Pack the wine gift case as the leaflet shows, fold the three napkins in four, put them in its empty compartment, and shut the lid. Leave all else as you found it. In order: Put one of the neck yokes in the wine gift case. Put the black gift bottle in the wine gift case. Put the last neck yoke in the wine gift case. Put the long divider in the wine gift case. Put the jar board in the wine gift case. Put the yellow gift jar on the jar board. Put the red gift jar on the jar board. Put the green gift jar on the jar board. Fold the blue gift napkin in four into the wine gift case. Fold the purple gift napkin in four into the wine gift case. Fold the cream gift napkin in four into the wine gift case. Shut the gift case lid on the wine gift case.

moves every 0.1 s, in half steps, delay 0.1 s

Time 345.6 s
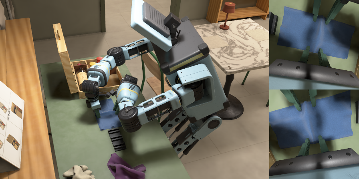C539 R456799561513599505531500405027e480741629 L482799569464593488469500595027e503744498

R502506498 L500502496
R502506498500500500493 L502502496500500500493
R502506496
R502506496500500498496 L500502496500500500496
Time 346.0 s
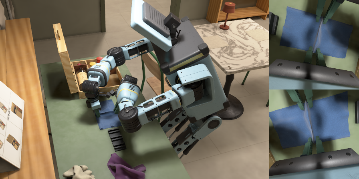C539 R456799561513599505531500405013e480741628 L482799568464593488469500595012e503744497

L500504496
R502506496500500500495 L500502496500500500495
hold
R502506496 L500502496
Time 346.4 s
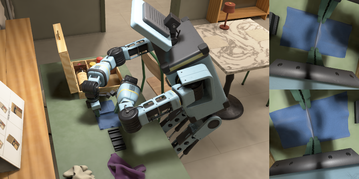C539 R456799560513599505531500405003e480741628 L482799568464593488469500595003e503744497

R502506496
R502506496 L500504496
hold
hold
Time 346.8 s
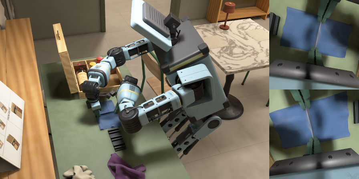C539 R456799559513599505531500405003e481741627 L482799567464593488469500595003e503744496

hold
R502500500 L500496498
R502492500 L500490498e498488500
R500480500 L500480500e496482500
R500470500 L500470502
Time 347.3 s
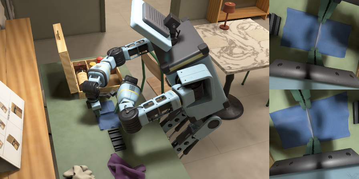C539 R456798559513599505531500405003e480740628 L482798567464593488469500595003e503742496

R502466500 L498466500
R500464500 L498466500
R500464500 L500464500
R500462500 L500462500
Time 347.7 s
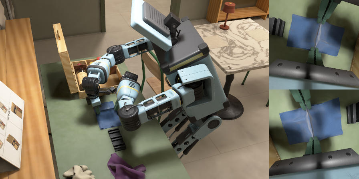C539 R456790559513599504531500405003e479736628 L482790567464593488469500595003e502739496

R500462500 L500462500e494474500
R500460500 L500460500e492460498
R500456500 L500458500e490448500
R500456500 L500456502e492452500
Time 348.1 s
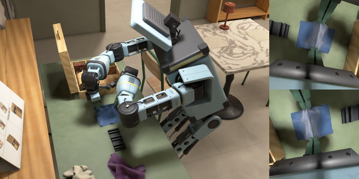C539 R457781559513599504531500405003e478732628 L482781567464593488469500595003e500730496

R500454502 L500452502e494450502
R500452502 L500452502e496444500
R500456502e498468500 L500458502e498454500
R500464500e498462500 L500462502e500470500
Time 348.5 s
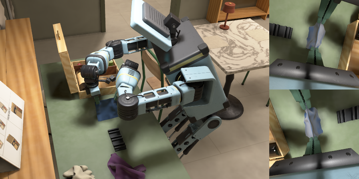C539 R457771560513599504531500405003e478726628 L482771567464593488469500595003e499720497

R498472500e498470500 L498470500e502474500
R498480502 L498480500e500474502
R500490502 L500490500e500484502
R500496500 Le500498500
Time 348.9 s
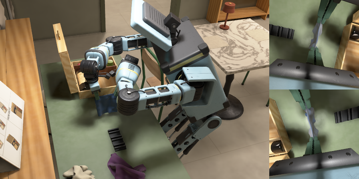C539 R456766560513599504531500405003e477722629 L482766567464593488469500595003e500715497

R500498498500498500500
hold
hold
hold
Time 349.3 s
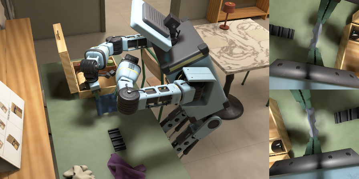C539 R457765560513599505532500405003e477722628 L482765567464593488469500595003e500715497

hold
hold
hold
hold
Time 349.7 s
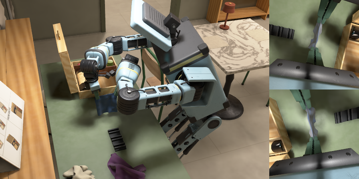C539 R457765560513599505532500405003e477722628 L482765567464593488469500595003e500715497

hold
hold
hold
hold
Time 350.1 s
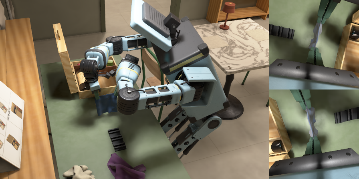C539 R457765560513599505532500405003e477722628 L482765567464593488469500595003e500715497

R500494510500508500500 L502492504502506500500
R502486522500516500500e490484526 L504486508502514500500
R504478534500524500500e489474546 L508478514500524500500
R507474544500530500500e487480552 L510474518500530500500
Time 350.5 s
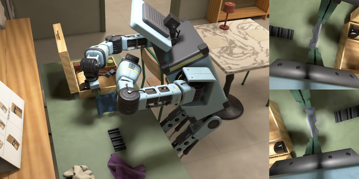C539 R457763563513599503524500403003e476719634 L483763569464593491476500597003e500713496

R509472550500532500500e487488558 L512474522500532500500
R511476552502532498500 L512478524500532500500
R511480554502532498500 L512478526500534500500
R511480556500532500500 L512482528500534500500
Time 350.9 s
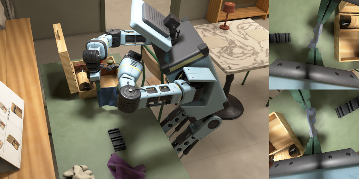C539 R459758574514599500500500400003e474717648 L485758573462593500500500600003e500711496

R515484560500532500500 L512486530500532500500
R517486564502532500500 L512486534500532500500
R519488566502532500500 L513486536500534500500e496490516
R521486568500532498500 L511488540500532500500e494490518
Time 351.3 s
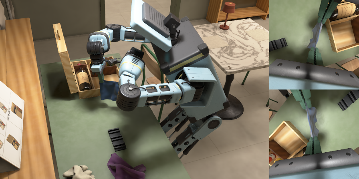C539 R463754587513599497475500403003e474716664 L488754580464593510526500597003e499710499

R523488570500532498500 L511488542500532500500
R523492574502534500500 L511490544500534500500
R525492574502534500500 L513492546500532500500
R527492572500532498500 L513494548502532500500
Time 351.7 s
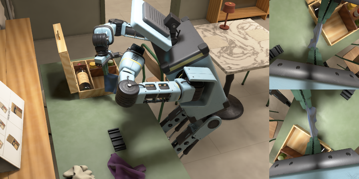C539 R468752603512599493451500413003e479716682 L491752590467593518549500587003e497709504

R529496574500532498500 L515496550502532500500
R531498574502530500500 L517498550500532500500
R535498576502528500500 L519500554500530500500
R541500579502528500500 L523500558500528500500
